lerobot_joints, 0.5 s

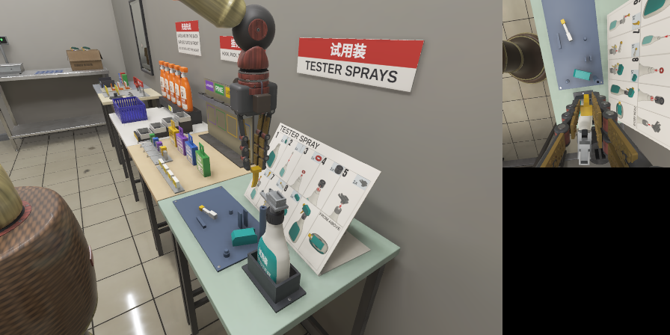R joints 20 16 21 86 1 57 74, 600 -205 274, 0 1 -100, 100 -8 0, 21. Torso joints 252. Camera 297 -689 548, 47 76 -46, 85 -53 0
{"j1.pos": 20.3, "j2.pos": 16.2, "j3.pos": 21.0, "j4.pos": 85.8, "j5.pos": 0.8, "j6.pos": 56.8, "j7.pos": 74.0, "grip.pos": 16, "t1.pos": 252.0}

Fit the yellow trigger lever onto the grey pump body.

{"j1.pos": 26.5, "j2.pos": 17.2, "j3.pos": 18.1, "j4.pos": 81.5, "j5.pos": 0.1, "j6.pos": 62.9, "j7.pos": 71.3, "grip.pos": 13, "t1.pos": 252.0}
